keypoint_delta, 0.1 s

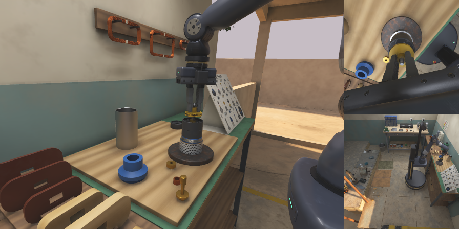R 72 113 534, 0 100 0, 95 0 30, 17. Base. Camera 281, 1 25 97, 100 -4 0

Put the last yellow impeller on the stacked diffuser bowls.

R500511501506501501494501497 B500500500
